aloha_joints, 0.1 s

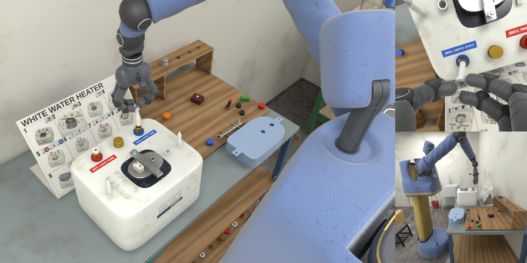R joints 121 18 -114 107 -69 23 104, 711 6 295, 1 -1 -100, 29 96 -1, 7, tips 0 -17 159, 15 16 160, -15 8 159. Torso joints 705. Base. Camera -84 528 1113, 50 -52 -70, -67 -74 7
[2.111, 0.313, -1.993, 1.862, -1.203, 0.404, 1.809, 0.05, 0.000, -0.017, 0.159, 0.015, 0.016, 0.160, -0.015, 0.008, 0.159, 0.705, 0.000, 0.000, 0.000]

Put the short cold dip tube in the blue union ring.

[2.107, 0.313, -1.994, 1.863, -1.202, 0.400, 1.808, 0.00, 0.000, -0.015, 0.158, 0.015, 0.012, 0.158, -0.015, 0.007, 0.159, 0.705, 0.000, 0.000, 0.000]
